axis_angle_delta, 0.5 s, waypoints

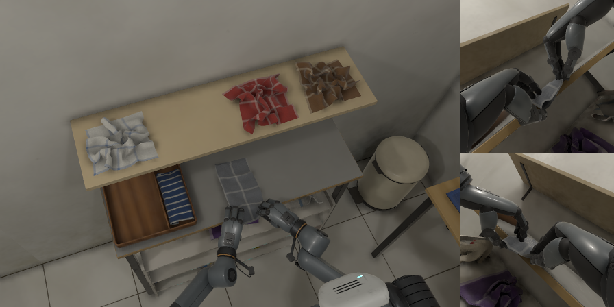R 515 -47 16, 59 31 -74, 66 35 67, 0, tips 16 37 125, 24 51 125, 6 52 126, -13 48 121. L 532 36 -3, 68 -36 -63, -56 30 -77, 34, tips 17 -22 123, 26 -72 124, 6 -73 124, -15 -73 121. Base. Camera 18 291 1501, 44 -19 -88, -34 -94 3

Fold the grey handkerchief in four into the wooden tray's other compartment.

right position: 0.0 0.0 0.0; thumb: 0.3 2.6 -1.0; index: -0.1 -1.5 -0.6; middle: 0.0 -0.9 -0.5; ring: 0.0 0.0 0.0
left position: 0.1 -1.2 0.2; rotation: 0.25 0.58 -0.77 1.2; gripper: 2.9; thumb: 0.0 -0.9 -0.2; index: 0.0 0.2 0.0; middle: 0.0 -0.1 0.0; ring: 0.0 0.2 0.0
base: 0.0 0.0 0.0
